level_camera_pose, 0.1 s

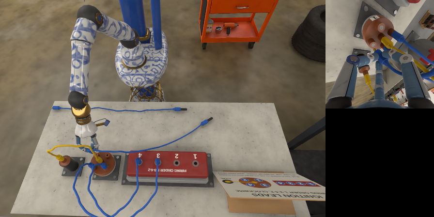R -355 829 302, -1 87 -49, -8 -49 -87, 14, tips 0 -11 143, 17 6 146, -15 6 146. Base. Camera 1014, -3 85 52, 100 3 0
R411707325499587451492451413014t500500500i500500500m500500500 B500500500

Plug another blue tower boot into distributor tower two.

R411709325500587450492450414000t500498501i480500491m518497492
